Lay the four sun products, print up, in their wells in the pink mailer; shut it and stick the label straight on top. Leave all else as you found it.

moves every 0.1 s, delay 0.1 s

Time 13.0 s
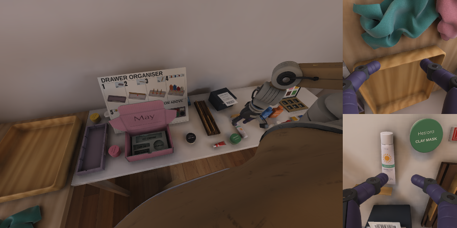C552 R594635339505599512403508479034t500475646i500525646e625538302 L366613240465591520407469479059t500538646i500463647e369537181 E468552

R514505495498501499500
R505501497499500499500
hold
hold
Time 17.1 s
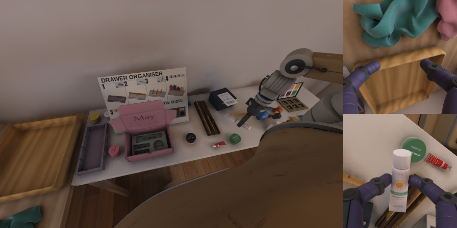C552 R584624336485599494435486426021t500481645i500518645e626538302 L366614240465591520407469479059t500538646i500463647e369537181 E468552

R473476493499472512500
R468477493501473512500
R459481492504474511500
R450486492508475509500
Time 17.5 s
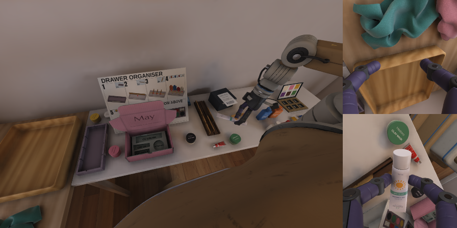C552 R571615333473595485473478406021t500481645i500518645e624537305 L366614240465591520407469479059t500538646i500463647e369537181 E468552

R444495492510480504500
R442502492512487500500
R441507492513492498500
R440510492514494497500
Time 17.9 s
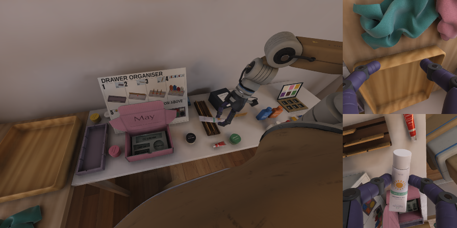C552 R545614330474596495500495400021t500481645i500518645e613538320 L366614240465591520407469479059t500538646i500463647e369537181 E468552

R440511492514495496500e431502556
R440511491513495496500e414492552
R440510492514494495500e396482541 Le499500500
R440511492514494494500e383477525
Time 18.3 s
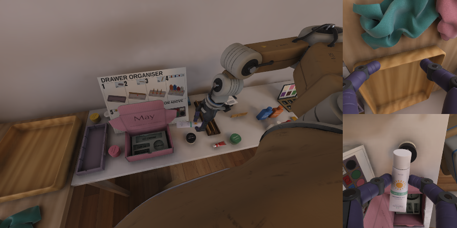C552 R519620328480597512509514401021t500481645i500519645e578535341 L367613239465591520407469479059t500538646i500463647e369537180 E468552

R442511492513495494500e381473503
R442511493513495494500e390482485
R443511492513494493500e401490470
R444510492513494494500e415497461
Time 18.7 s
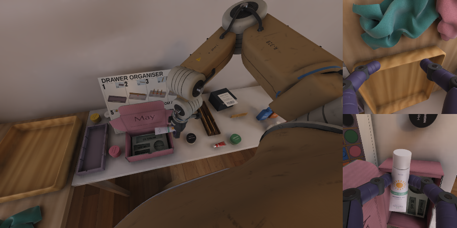C552 R498624326488595527517529406021t500481645i500519645e531527337 L367613239465591520407469479059t500538646i500463647e370537180 E468552

R453508493511495495500
R464506494508496496500
R481503496504498498500
hold
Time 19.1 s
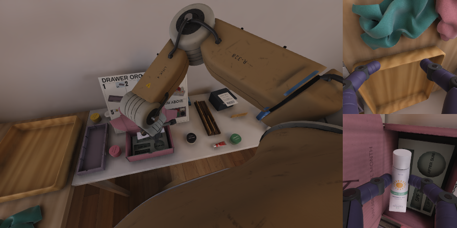C552 R479628324493591540526540412021t500481645i500519645e512530325 L367614240465591520407469479059t500538646i500463647e370537181 E468552

R501500499
hold
R501499499
hold
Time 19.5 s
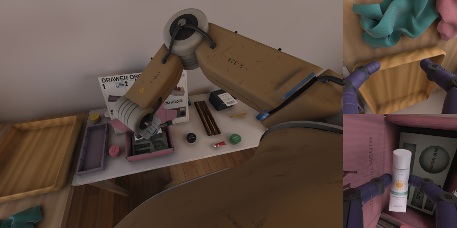C552 R479629324493591540526541412021t500481645i500519645e511530324 L367613240465591520407469479059t500538646i500463647e370537181 E468552

hold
R503499500
R503499501
hold
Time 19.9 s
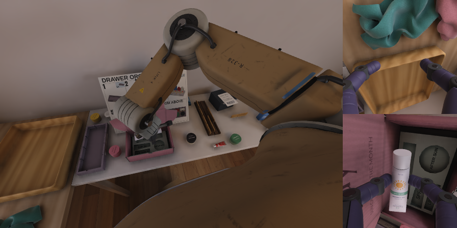C552 R479629324493591540526541412021t500481645i500519645e512530325 L367614240465591520407469479059t500538646i500463647e370537181 E468552

hold
hold
R500510504500498500500
R499522509500496501500
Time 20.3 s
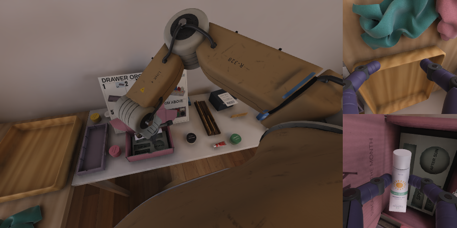C552 R479630325492591540527540413021t500481645i500519645e512532325 L367614240465591520407469479059t500538646i500463647e370537181 E468552

R499524508500497501500
R500519504
R501510500
hold
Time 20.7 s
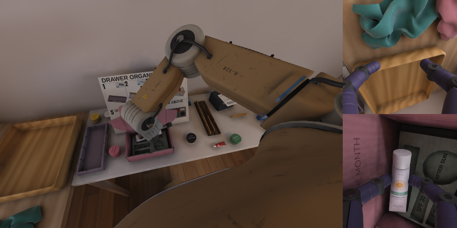C552 R478639327491591540529541413021t500481645i500519645e512538326 L367614239465591520407469479059t500538646i500463647e370537180 E468552

hold
R502498500
R502499501500499500500
R502500501501499501500
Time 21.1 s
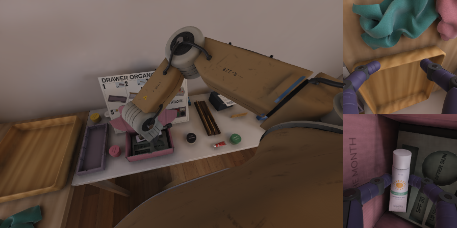C552 R478639327491591540529541413021t500481645i500519645e513538326 L367614240465591520407469479059t500538646i500463647e370537181 E468552

R502501500502499501500
R501503500
R501505500
hold
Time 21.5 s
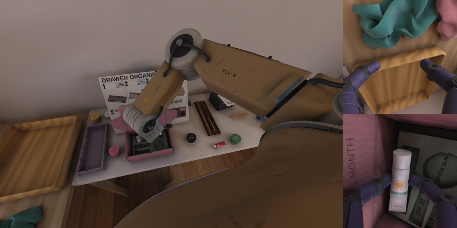C552 R478641327490591541530542414021t500481645i500519645e512540326 L367614240465591520407469479059t500538646i500463647e370537181 E468552

hold
R501499499
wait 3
Rt500505499i500492498
Rt500499500i500499500
Rt500498500i500502500
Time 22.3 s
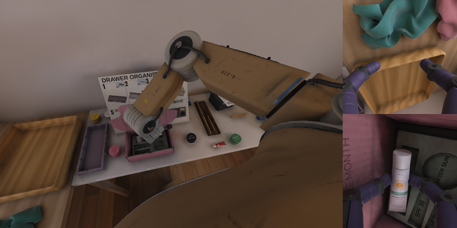C552 R478641327490591541530542414022t500481645i500519645e512540326 L367614240465591520407469479059t500538646i500463647e370537181 E468552

hold
hold
Rt500498500i500501500
Ri500502501
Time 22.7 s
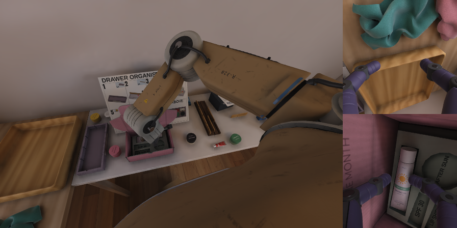C552 R478641327489591541530542414025t500479645i500521645e512540326 L367614240465591520407469479059t500538646i500463647e370537181 E468552

Rt500497501i500502501
Ri500502501
hold
Rt500499500
R503491498500499500500t500501500
R504476496500497498500
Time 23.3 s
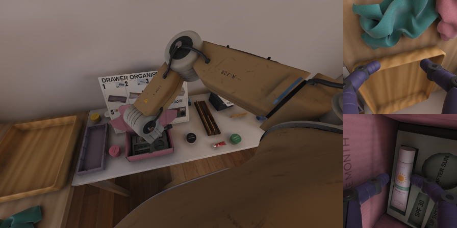C552 R478640327489591541530542415031t500476646i500523646e512539326 L367614240465591520407469479059t500538646i500463647e370537181 E468552

R509471494500490493500
R516478493500478486500
R521487493499469481500e501481499
R522492493498467479500e500484498
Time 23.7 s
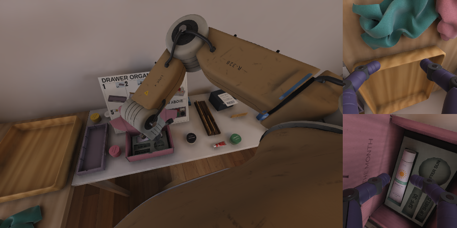C552 R483631325493592539554536424030t500477646i500523646e513530326 L367614240465591520407469479059t500538646i500463647e370537181 E468552

R522493493497466479500e501485498
R522493493496465479500e502488499
R522493493496466481500
R522493493495466481500
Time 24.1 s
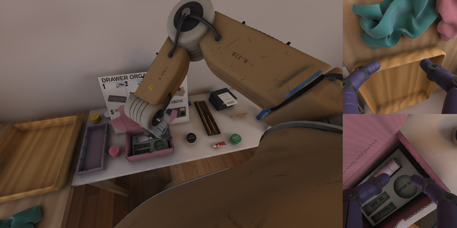C552 R492629322502594534591512461030t500477646i500523646e514524326 L367613240465591520407469479059t500538646i500463647e370537181 E468552

R522494493494465481500
R522494493493465482500
R522493493492465482500
R522493493491466483500
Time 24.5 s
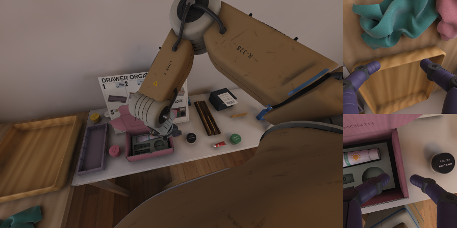C552 R502626318513595528596481518030t500477646i500523646e516520326 L367614240465591520407469479059t500538646i500463647e370537181 E468552

R522493493490465483500e503490499
R523494493489464484500
R523494493489465484500
R523495493488466485500
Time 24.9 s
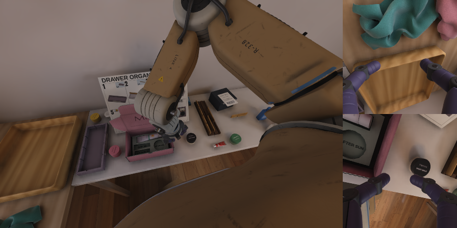C552 R510624316521595524572469562030t500477646i500523646e517517326 L367613240465591520407469479059t500538646i500463647e370537181 E468552

R525497494487466485500
R530500496486465486500
R537505498485465486500e515513515
R545512500485467487500
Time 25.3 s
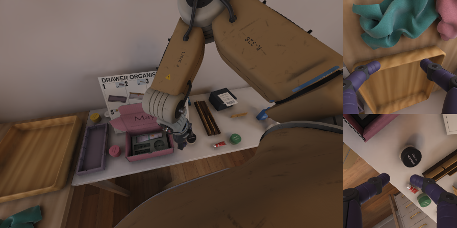C552 R524624314532593518518475595030t500477646i500523646e521518330 L367613240465591520407469479059t500538646i500463647e370537181 E468552

R552519502485470489500e526530522
R555525505487475491500e531536522
R551525506490479492500e530533519
R541521505492484494500e526526513
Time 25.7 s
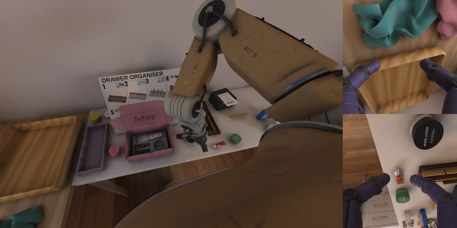C552 R546635315539591514478495597030t500477646i500523646e533532338 L367614240465591520407469479059t500538646i500463647e370537180 E468552

R526512503495490497500e521516508
R513505501e512509504
hold
hold
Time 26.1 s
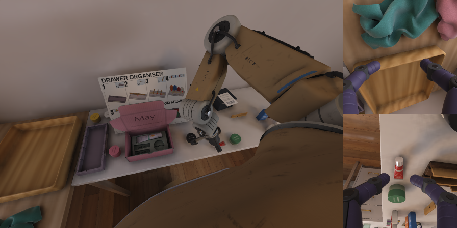C552 R553638316540591513469500595030t500477646i500523646e539537341 L367614239465591520407469479059t500538646i500463647e370537180 E468552

hold
hold
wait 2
R500500499
hold
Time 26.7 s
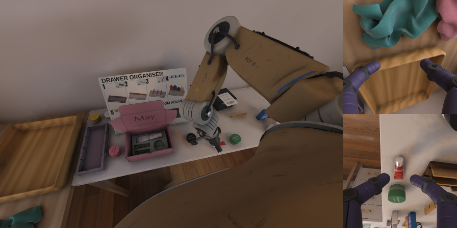C552 R552638316540591513469500595030t500477646i500523646e538537341 L367614239465591520407469479059t500538646i500463647e370537180 E468552

hold
hold
R507509501
R512519502
R513522502e515523503
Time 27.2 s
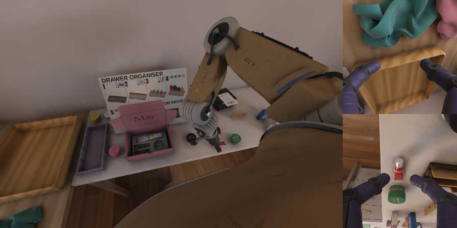C552 R554641317540591513469500595030t500477646i500523646e540541341 L367614240465591520407469479059t500538646i500463647e370537180 E468552

R511519502500499500500e518523503
R509516502
R507512501
R504506501
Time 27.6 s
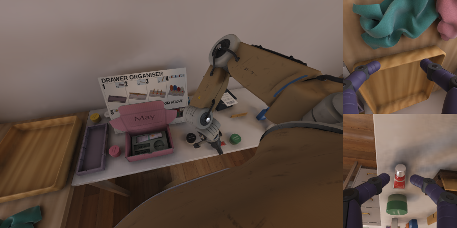C552 R558649318541590513469500595030t500477646i500523646e545549341 L367614239465591520407469479059t500538646i500463647e370537180 E468552

R502502500
R501501500
hold
Rt500506500i500495500
Rt500512500i500489500
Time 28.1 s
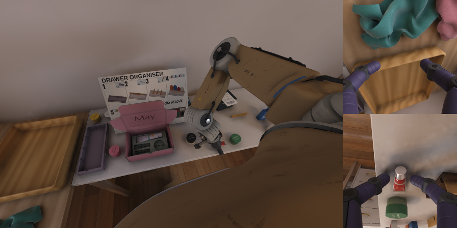C552 R558650318541590513468500595029t500477646i500523646e546549342 L367614240465591520407469479059t500538646i500463647e370537181 E468552

Ri500489500
Rt500503499i500497499
Rt500505498i500493497
Rt500507497i500491496
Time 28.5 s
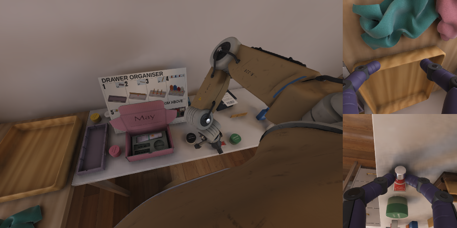C552 R558650318541590513468501595015t500484646i500515646e546549342 L367614240465591520407469479059t500538646i500463647e370537181 E468552

Rt500507498
Ri500493498
hold
hold
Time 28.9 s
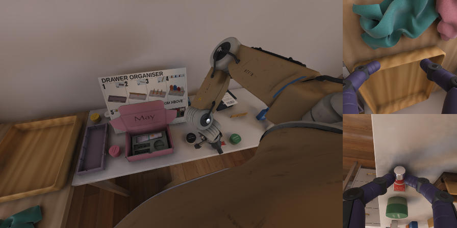C552 R558650318541590513469501595013t500485646i500514646e546549342 L367614240465591520407469479059t500538646i500463647e370537181 E468552

R498486500501501501500
R494471499501504502500
R486468498504512505500
R478474498507521508500
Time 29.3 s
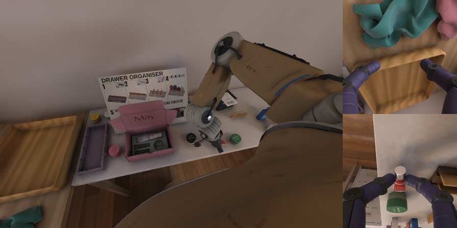C552 R556643317539591512473499596012t500485646i500514646e546541342 L367614240465591520407469479059t500538646i500463647e370537180 E468552

R473481499509526509500
R473486499508527509500
R473488499507528510500
R474488499507528510500
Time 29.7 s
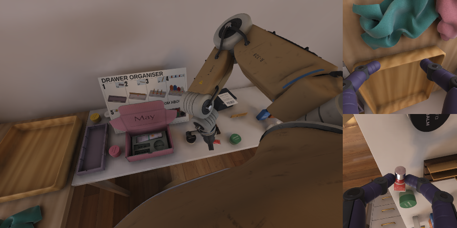C552 R544635317531595510511486598012t500486646i500514646e545534342 L367614239465591520407469479059t500538646i500463647e370537180 E468552

R473488500506529509500e497485498
R473488499505528509500
R473488499505529509500
R473488499504529509500
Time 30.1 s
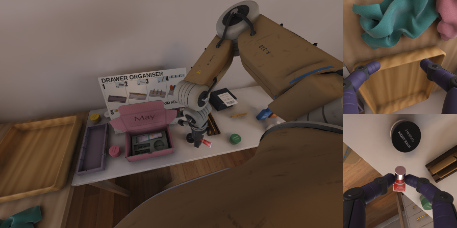C552 R530630317521598507557482580012t500486646i500514646e544529341 L367614239465591520407469479059t500538646i500463647e370537180 E468552

R474488499503529509500
R474488500503529509500
R475488500502528508500
R474488499501529508500
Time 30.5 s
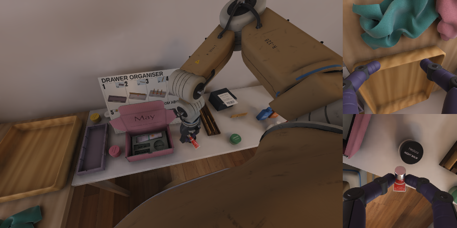C552 R519625317511599505587488548012t500486646i500514646e544525341 L367614239465591520407469479059t500538646i500463647e370537180 E468552

R473488499501530508500
R474488499500529508500
R474488499499529508500e498493498
R474489499499529507500
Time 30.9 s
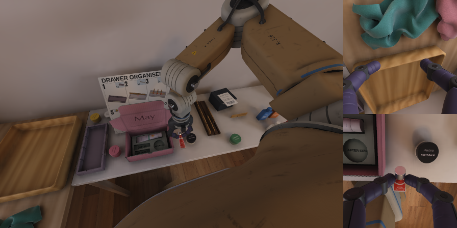C552 R508621316502600502599497512012t500486646i500514646e543523340 L367614239465591520407469479059t500538646i500463647e370537180 E468552

R474491499498529507500
R474493499497529507500
R475496500496530507500
R476500500496529507500
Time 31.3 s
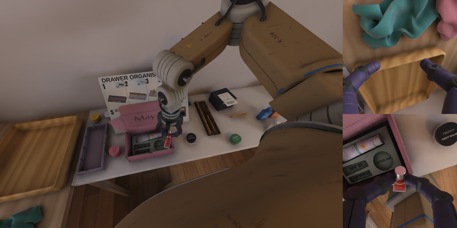C552 R496618316493600500595506468012t500486646i500514646e541523340 L367614239465591520407469479059t500538646i500463647e370537180 E468552

R476504499495529507500
R476506499495529506500
R477510499494528506500
R477513499493528506500
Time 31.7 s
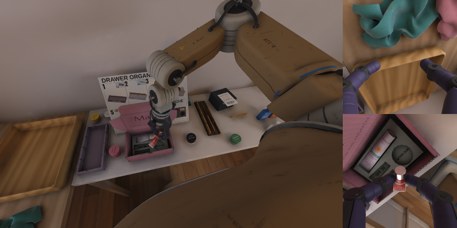C552 R485620316484599497572510431012t500486646i500514646e539530340 L367614239465591520407469479059t500538646i500463647e370537180 E468552

R477515499492529506500
R478515499492528506500e494518499
R479515499492526506500e494520498
R483512499493522504500e495518498
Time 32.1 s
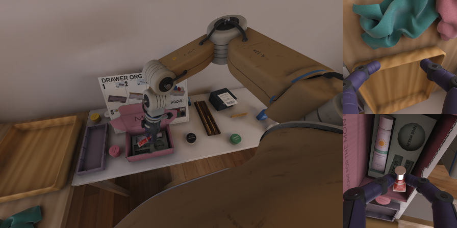C552 R474627316475597495537504407012t500486646i500514646e536538340 L367613239465591520407469479059t500538646i500463647e370537180 E468552

R490507500496514503500
Rt500505498i500493498
Rt500503499i500496499
Ri500497499
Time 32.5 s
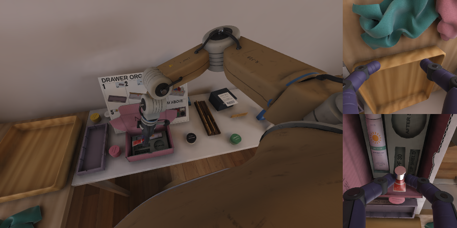C552 R470630316471595494521500402013t500486646i500515646e536541340 L367613239465591520407469479059t500538646i500463647e370537180 E468552

hold
hold
R501512500500500504500
R501524500500500506500
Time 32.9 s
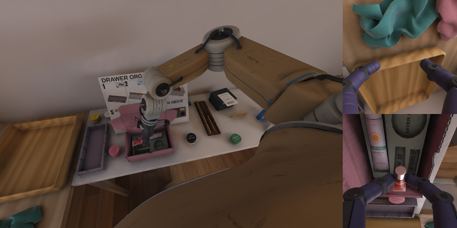C552 R470630316470595494521501402013t500485646i500515646e537543340 L367613239465591520407469479059t500538646i500463647e370537180 E468552

R502526500500500505500
R502521500i500494498
R502511499t500504499
R501503499t500502499i500496498
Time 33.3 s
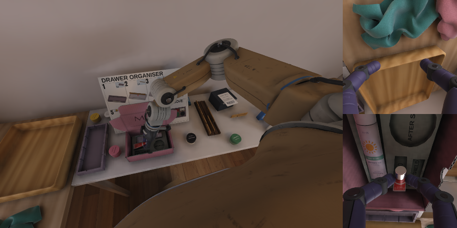C552 R470641316465593494521502402013t500485646i500515646e539550339 L367613239465591520407469479059t500538646i500463647e370537180 E468552

hold
Rt500503499
R502499500i500496499
R502501500501500501500
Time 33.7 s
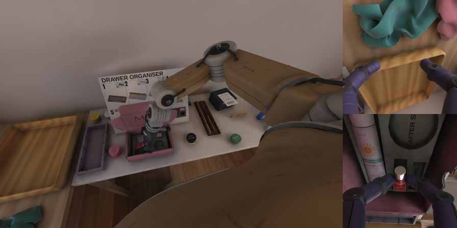C552 R470641316465593494521502402013t500485646i500515646e539550340 L367613239465591520407469479059t500538646i500463647e370537180 E468552

R502502500
R502504500
R501505500
hold
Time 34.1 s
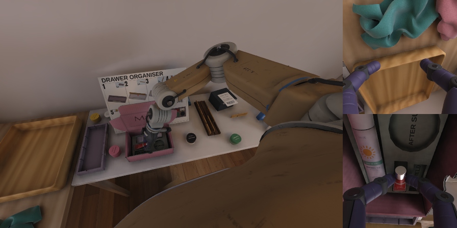C552 R470643316464593495521503402013t500485646i500515646e540552339 L367613239465591520407469479059t500538646i500463647e370537180 E468552

hold
Rt500502499i500497499
Rt500501500i500499500
Rt500499500i500501500
Rt500497500i500503500
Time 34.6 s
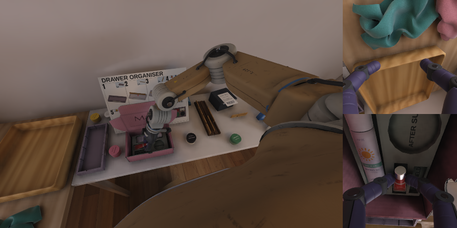C552 R470643316464593495521503402014t500485646i500515646e540552339 L367613239465591520407469479059t500538646i500463647e370537180 E468552

Rt500496500i500504500
R502500499
hold
Rt500498500i500503501
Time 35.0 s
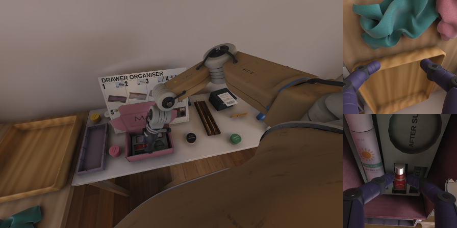C552 R470643316464593495521503402019t500481646i500517645e540552339 L367613239465591520407469479059t500538646i500463647e370537180 E468552

Ri500504501
hold
Ri500504501
Ri500504501
Ri500505501
R502497500t500492500i500512501
R503484500500501500500t500481500i500527501
R508471499499502500500t500474500i500534499
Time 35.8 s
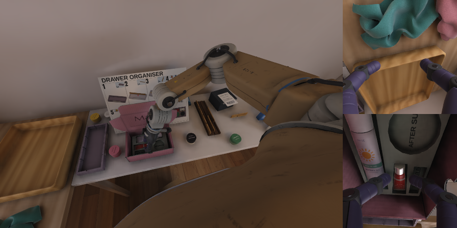C552 R470641316464593495520503402041t500472646i500530647e540550340 L367613239465591520407469479059t500538646i500463647e370537180 E468552

R527468500494509499500i500519500
R547471500488516497500e546481511
R560475500485520496500i500499500e559484508
R564477500485521495500i500498500e565485503
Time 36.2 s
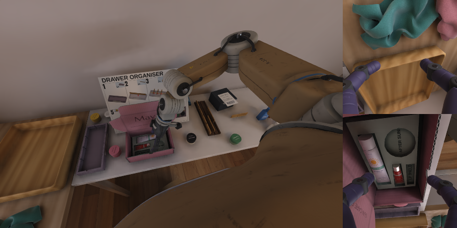C552 R490628316465593488497486401079t500453646i500548646e558543343 L367613239465591520407469479059t500538646i500463647e370537180 E468552

R563479500485520495500e564488495
R564478500484521494500e569488488
R563478501484521493500e567488481
R564480502485521493500e565488474
